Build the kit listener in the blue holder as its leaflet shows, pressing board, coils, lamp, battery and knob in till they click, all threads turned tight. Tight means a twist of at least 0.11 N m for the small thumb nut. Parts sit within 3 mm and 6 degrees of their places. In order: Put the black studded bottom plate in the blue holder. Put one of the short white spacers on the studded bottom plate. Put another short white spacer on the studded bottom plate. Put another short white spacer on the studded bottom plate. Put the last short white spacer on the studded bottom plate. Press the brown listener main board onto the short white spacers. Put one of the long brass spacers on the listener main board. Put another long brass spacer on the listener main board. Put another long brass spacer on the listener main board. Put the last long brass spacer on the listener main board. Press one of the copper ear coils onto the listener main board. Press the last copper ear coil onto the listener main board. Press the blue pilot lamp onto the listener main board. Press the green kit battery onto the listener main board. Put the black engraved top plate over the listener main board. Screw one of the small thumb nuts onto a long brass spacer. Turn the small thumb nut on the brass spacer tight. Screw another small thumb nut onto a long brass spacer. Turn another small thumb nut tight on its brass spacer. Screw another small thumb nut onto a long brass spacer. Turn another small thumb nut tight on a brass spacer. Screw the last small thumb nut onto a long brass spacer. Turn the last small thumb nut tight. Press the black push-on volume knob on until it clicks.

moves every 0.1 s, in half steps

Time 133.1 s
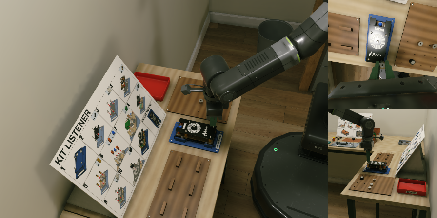C551 R524731421500600500502500600014e601622425

R506500492500480500500
R503498497500494500500
hold
hold
hold
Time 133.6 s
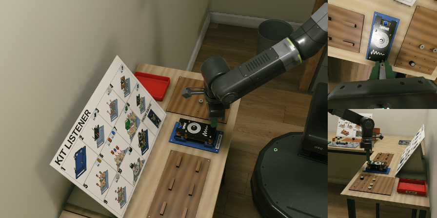C551 R524731420500600500496500600014e602621425

R502508501
R502516501
R502518501
R502514501500508500500
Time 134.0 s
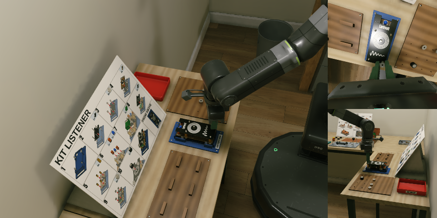C551 R524734420500600500496500600014e600622424

R502506501500550500500
R503500499500594500500
R503498499499614502500
R502500501502618501500
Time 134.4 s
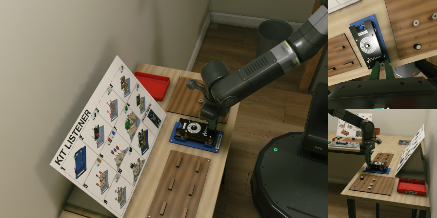C551 R524735420500600500552500585014e600622424

R500498500500618500500
R500498500500618500500
R502500501500618500500
R503500499500618500500
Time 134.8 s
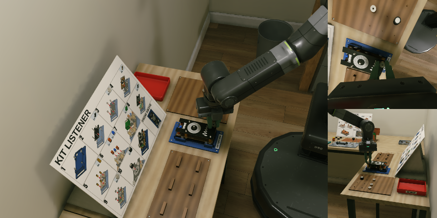C551 R524735420500600500600500502014e600622424

R503498499500620500500
R502498501500620500500
R502500501500618500500
R500500500500618500500
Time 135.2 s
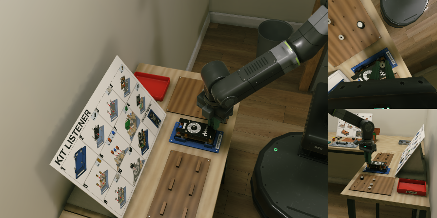C551 R524735421500600500564500423014e600622424

R501498498500618500500
R501498498500620500500
R500500500500620500500
R502500501499618502500
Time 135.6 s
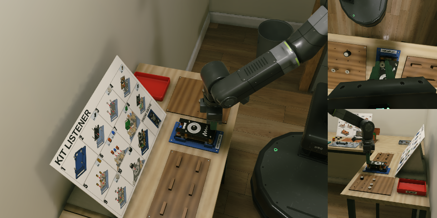C551 R524735420500600500479500402014e600623424

R502500501499618502500
R500498500500620500500
R500498500500620500500
R502500501500618500500
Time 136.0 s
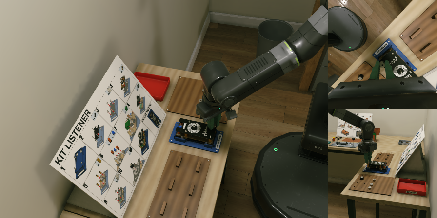C551 R524735420500600500410500455014e600623424

R502500501500618500500
R502500501500618500500
R502498501500618500500
R503498499500620500500
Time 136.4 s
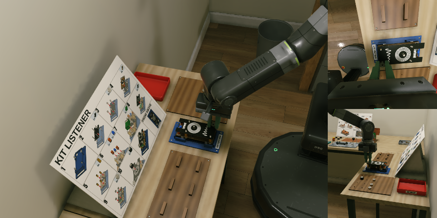C551 R524735420500600500409500542014e600622424

R503500499502620501500
R502500501502610501500
R502498501500568500500
R502498501500524500500
